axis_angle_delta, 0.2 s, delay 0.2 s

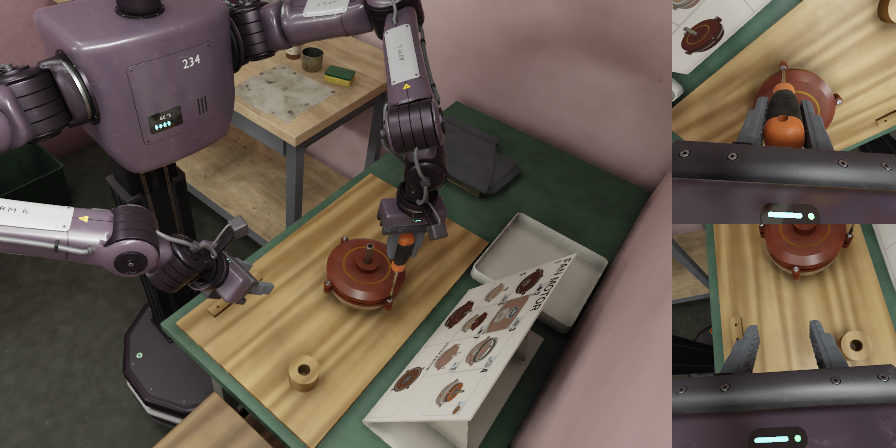R 419 -55 211, 0 67 -74, 100 0 -1, 52. L 563 182 234, 0 0 -100, -57 -82 0, 33. Base. Camera 865 -371 924, -45 53 -72, 70 71 8

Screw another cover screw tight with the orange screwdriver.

right position: 0.0 0.0 0.0
left position: 0.1 -0.1 0.0; rotation: 0.00 0.00 1.00 48.5; gripper: 2.3
base: 0.0 0.0 0.0
